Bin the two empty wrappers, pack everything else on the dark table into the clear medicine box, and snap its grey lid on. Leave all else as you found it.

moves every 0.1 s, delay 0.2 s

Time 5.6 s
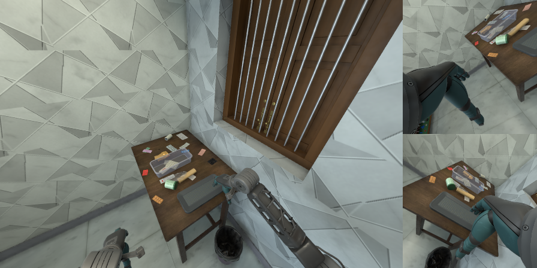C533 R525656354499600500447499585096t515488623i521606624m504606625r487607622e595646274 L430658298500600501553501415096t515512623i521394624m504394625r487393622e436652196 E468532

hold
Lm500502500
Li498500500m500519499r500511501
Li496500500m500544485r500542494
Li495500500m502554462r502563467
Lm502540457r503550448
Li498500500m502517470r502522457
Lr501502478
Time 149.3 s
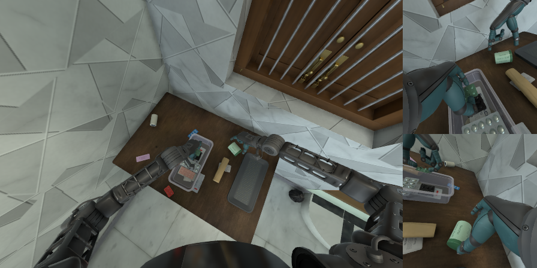C569 R551689304484598489440500580061t515495624i515599626m506543574r490540566e633604234 L495684294519598489455499411018t516477607i517431608m506456568r490458560e402635221 E494569

R500500500
R500503500 L500504500
R499510499500501500500 L500513499
R498515498 L500525499
R498517498 L500535499
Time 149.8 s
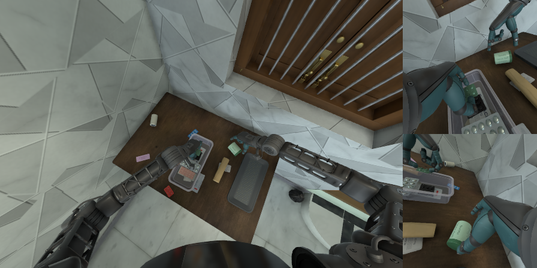C569 R551691304484598489441500580061t515495624i515599626m506543574r490540566e633605234 L495686294519598489456499410018t516477607i517431608m506456568r490458560e402636221 E494569

R500516499 L500538500
R501516500 L500534500
R500515500 L500526500
R500515500 L500519500500500500500
R500512500t500505500i500495500 L500513500t500499499i501502499
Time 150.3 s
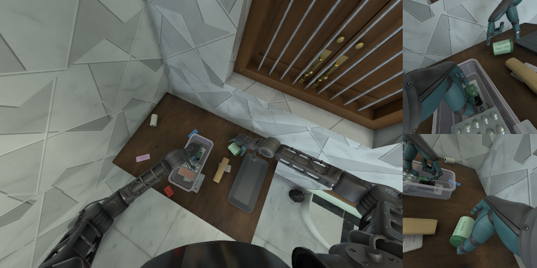C569 R551698304484598489441500581061t515495624i515599626m506543574r490540566e630609234 L495701294519598489456499410018t516477607i517431608m506456568r490458560e406638219 E494569

R500507500 L500507500t499500500i500501500
R500503500t500505500 L500503500t500502500i500498500
Rt500505500i500496500 Lt499505500i499496500
R500501500t500505497i500496499 Lt500503500i499495500m500500501r500500501
Rt500505496i500496498 Lm500500504r500501503
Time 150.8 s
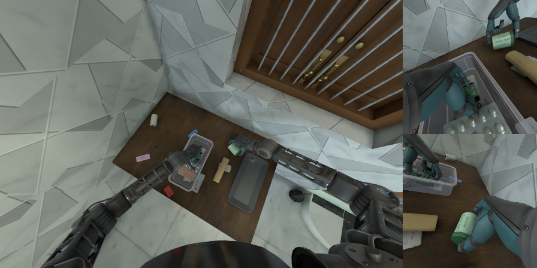C569 R551702304484598489441500581053t515501624i515593626m506543574r490540566e629611234 L495706294519598489456499410019t516478607i517430608m506456568r490458560e407639219 E494569

Rt500505493i500495493 Li500499499m500500505r500501504
Rt500504498i500497498 Lm500500504r500501504
Rt500503504i501496503m500500498r500500498 Lm500500503
Rm500500497r500500497
Rt500505499i500492497m500500497r500500497 Lr500500501
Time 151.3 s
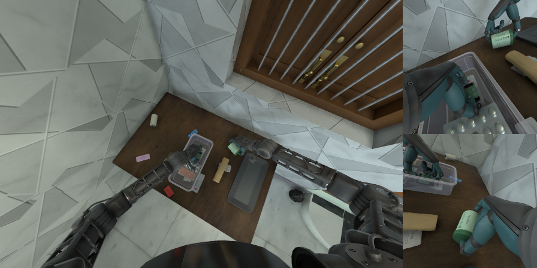C569 R551702304484598489441500581045t515506619i515590622m506543574r490540566e629611234 L495706294519598489456499410024t516480607i516426608m506456573r490460565e407639219 E494569

Rt500506496i500493495m500500497r500500497
Rm500500497
Rt500506498r500501498
Rm500500498
Rr500501499
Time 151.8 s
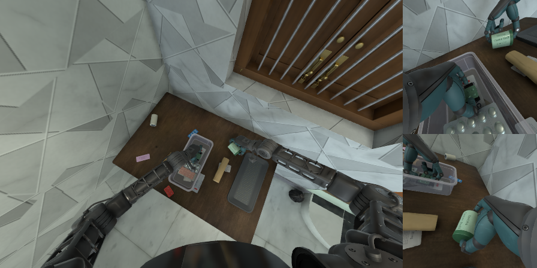C569 R551702304484598489441500581044t516508620i515589620m506544569r490540561e629611234 L495706294519598489456499410023t516480607i516426607m506457574r490460566e407639219 E494569

L500497500
R500499500 L500488500
R500494500 L500476500
R500485500t499503499 L500463501e488493506
R500474500 L497455500e485490506
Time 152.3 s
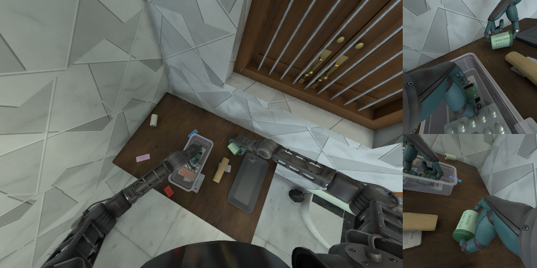C569 R551702304484598489441500581044t516508620i515590620m506544568r490541560e629611234 L495703294519598489456499410023t516480607i516426607m506457574r490460566e406638219 E494569

R499462501 L489453499
R493455501500499500500 L476460495500499500500
R480455503500496500500 L458473493500497500500
R464464505501491499500 L444486490500496501500
R447479508502486498500 L436495488500495501500
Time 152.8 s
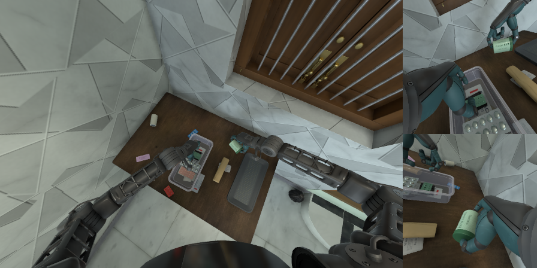C569 R549686304484598489440500580044t516508619i515589620m506544568r490541560e633604234 L489682293519598490456499410023t516480607i516426607m506457574r490460566e394632218 E494569

R436492509502483498500 L436499488501495500500
R432499510502482498500 L438500488501496500500
R433500510503482498500 L446500490500496501500
R436500510503483497500 L460500493500497501500
R444500509503485498500e456513533 L475501496500498500500
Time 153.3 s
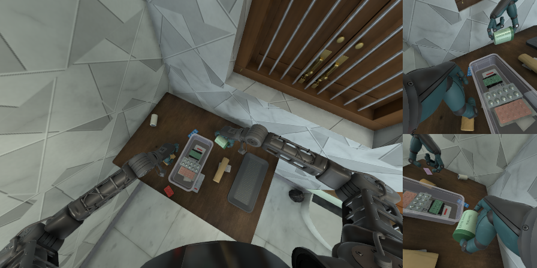C569 R518678309491599489420499560044t516508619i515589620m506544568r490541560e616617249 L456680286519598493464500407023t516480607i516426607m506457574r490460566e375614204 E494569

R458500507502488499500 L489500498
R474500504501492499500 L497500499
R488500502
hold
hold
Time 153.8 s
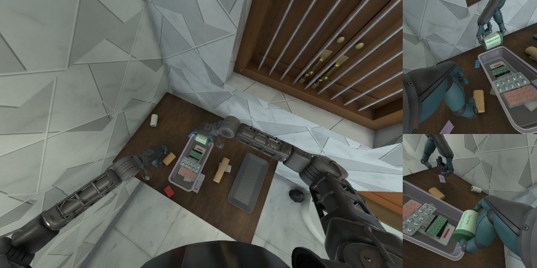C569 R500678312496600491410500544044t516508619i515590620m506544568r490541560e601621260 L449680285519598493466500406023t516480607i516426607m506457574r490460566e371609202 E494569

hold
R501500500
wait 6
R497509500
R495519500
R494532499500499500500
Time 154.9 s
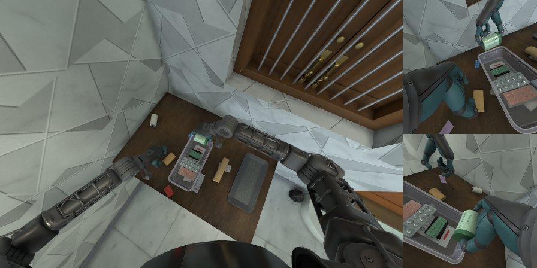C569 R499678312495600491410500545044t516508619i515589620m506544568r490541560e601622260 L449680285519598493466500406023t516480607i516426607m506457574r490460566e371609202 E494569

R495538500
R498538500
R499531500
R501524500
R500518500i500494500
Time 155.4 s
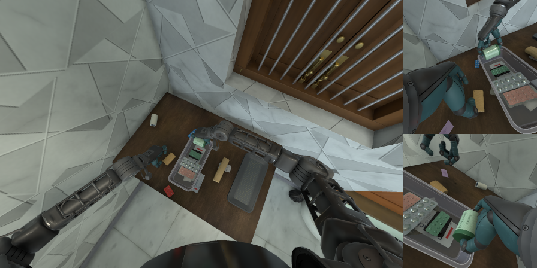C569 R497694312496599491410500544044t516508619i515589620m506544568r490541560e595626258 L449680285519598493466500406023t516480607i516426607m506457574r490460566e371609202 E494569

R500510500t500501500i500498500
R500505500t500499502i500501502
Rt500497504i500503505
Rt498496504i500505504
Rt500495503i501503503m500500503r500500502
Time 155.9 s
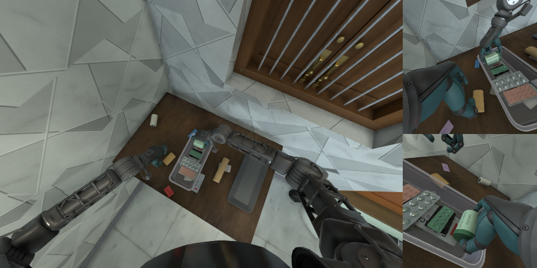C569 R497701312496600491410500544046t516506621i515591621m506544568r490541560e593628258 L449680285519598493466500406023t516480607i516426607m506457574r490460566e371609202 E494569

Ri500500501m500500505r500498504
R500500500i500498501m500500505r500498505
Rt500499500i500498500r500500504
Rm500500502r500500504
Rr500501503
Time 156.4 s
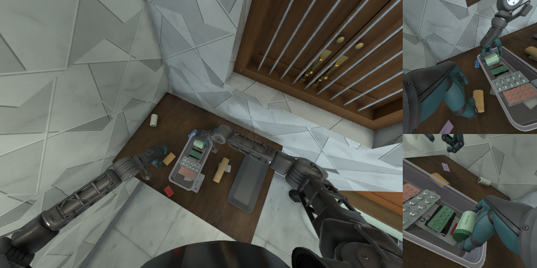C569 R497701312496600491410500544053t516501625i515594625m506543573r490540565e593628258 L449680285519598493466500406023t516480607i516426607m506457574r490460566e371609202 E494569

R500495500 L502501502t499508506i498490509
R500486500 L505502504500501500500t500514514i499479518
R500473501 L507503506500502500500t500524516i500471513
R501460501r500500498 L508504507500502500500t500524509
R501458499500503500500t500488499i500511499 L510505508500502500500t500517502
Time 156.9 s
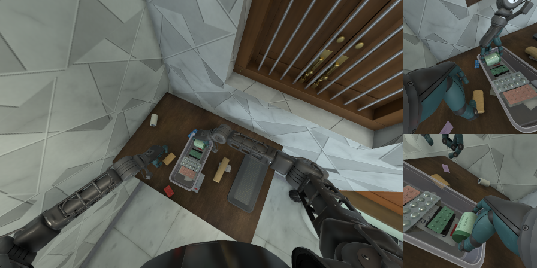C569 R497697311495600491410500544053t515501625i515593625m506543574r490540568e595627258 L450681286519598493465500406043t516491617i514408623m506457574r490460566e372611203 E494569

R502467494500508501500t500487498i500512498 L514506511500503500500t500507500i500498500
R503481486499515501500 L516508514500504500500t500503500
R505492479499523501500t500497499 L517509514500504500500
R506498475499528501500 L515507513500503500500
R507501474500531502500 L512505509500503500500
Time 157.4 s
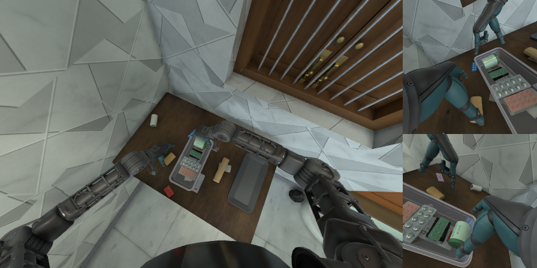C569 R498682308493599492417499556069t515488623i515602625m506543574r490540566e601626254 L456684292518598492460500408071t516512623i515394624m506457574r490460566e378618209 E494569

R507500475500531502500 L509504507
R506500475500531502500 L507504507501502500500
R506500474500531502500 L506503505
R506501474500531502500 L503501503
R506501474500531502500e487516463
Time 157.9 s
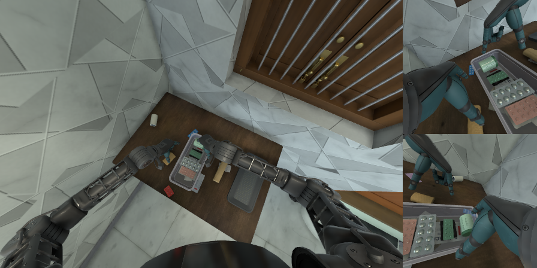C569 R501681296487599496457498590070t515487623i515601625m506543574r490540566e601636234 L462686296518598491456500410072t516512623i515394624m506457574r490460566e382621213 E494569

R506500474500531502500e484515465
R506500474500531502500e481514465
R506501474499531501500e477513465
R505502476499530501500e475510468
R504503479500529501500e474509471
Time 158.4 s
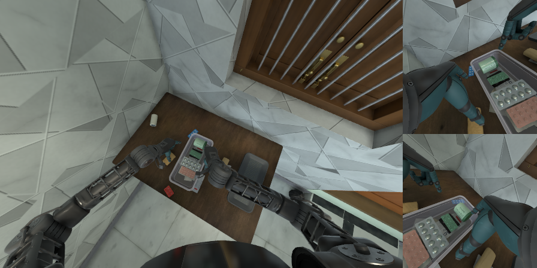C569 R505681283482598504509498600070t515487623i515601625m506543574r490540566e593643216 L462686296518598492456500410072t516512623i515394624m506457574r490460566e382621213 E494569

R503507484500522501500
R502514488
R502515494500503500500
R502509498
hold
